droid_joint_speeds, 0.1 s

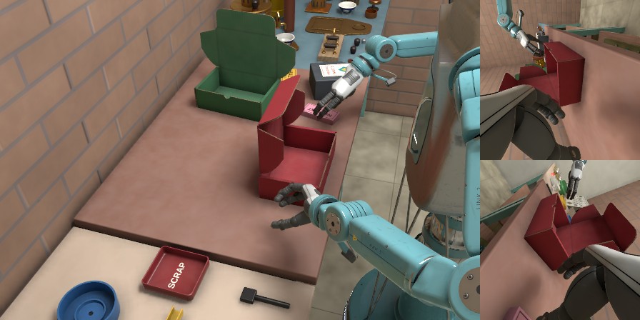R joints -15 46 -7 129 52 -41 -51, 379 -225 71, 49 -1 -87, 34 92 18, 74, tips 15 2 125, 21 92 126, 4 92 125. L joints -16 67 -17 129 32 -12 -48, 397 244 102, 80 1 -60, -6 100 -5, 50, tips 15 -14 124, 21 -79 126, 4 -79 125. Torso joints 304. Base. Camera 215 942 849, 28 -72 -64, -95 -32 -5

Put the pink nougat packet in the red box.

[0.50, 0.55, -0.05, -0.32, 0.55, -0.42, -0.30, 0.22, 0.000, 0.000, 0.000, 0.000, 0.000, 0.000, 0.000, 0.000, 0.000, -0.03, 0.02, 0.05, 0.03, 0.00, -0.01, 0.01, 0.48, 0.000, 0.000, 0.000, 0.000, 0.000, 0.000, 0.000, 0.000, 0.000, -0.008, 0.000, 0.000, 0.00]
